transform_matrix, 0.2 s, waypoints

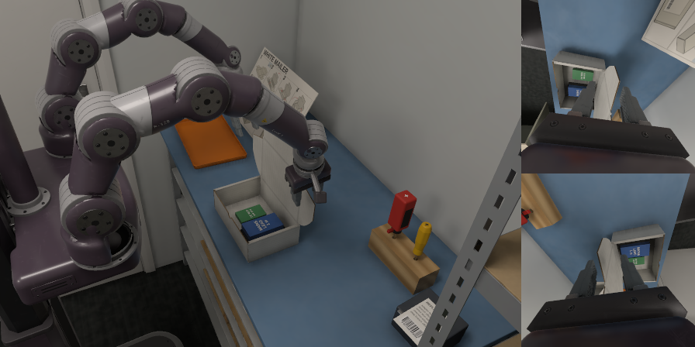R 541 -175 239, 19 23 -95, -98 9 -18, 45. L 545 171 235, 17 -24 -96, 99 8 15, 46. Base. Camera 60 -840 956, 36 69 -63, 89 -46 1
right matrix: -0.043 -0.980 0.192 0.541 -0.968 0.089 0.235 -0.175 -0.247 -0.176 -0.953 0.239; gripper: 0.045
left matrix: -0.036 0.986 0.166 0.545 0.968 0.075 -0.238 0.171 -0.247 0.152 -0.957 0.235; gripper: 0.046
base: 0.000 0.000 0.000

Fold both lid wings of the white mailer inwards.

right matrix: 0.038 -0.981 0.191 0.554 -0.965 0.014 0.262 -0.172 -0.260 -0.194 -0.946 0.238
left matrix: 0.046 0.985 0.169 0.558 0.966 -0.001 -0.257 0.167 -0.253 0.175 -0.952 0.234
